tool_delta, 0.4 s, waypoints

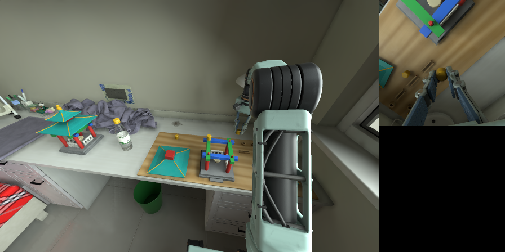R 273 430 546, 0 100 0, -78 0 63, 23. Base. Camera 589, 0 59 80, 100 0 0

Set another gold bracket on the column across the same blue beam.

R542503420500501500477 B500500500
